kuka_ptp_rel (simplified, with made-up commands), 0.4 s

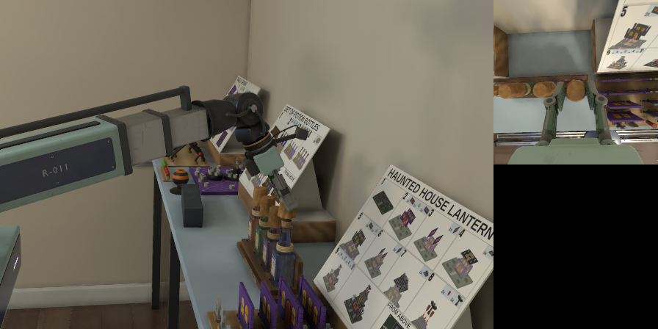R joints -25 100 71 71 -13 -72 26, 702 251 1025, 50 0 -87, -1 -100 0, 37. Torso joints 633. Base. Camera 315 -989 1429, 22 94 -25, 98 -21 5

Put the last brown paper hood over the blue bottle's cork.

PTP_REL {A1 -0.10, A2 -2.37, A3 -1.7, A4 -1.7, A5 -0.23, A6 2.29, A7 0.68}
GRIP(33.0)
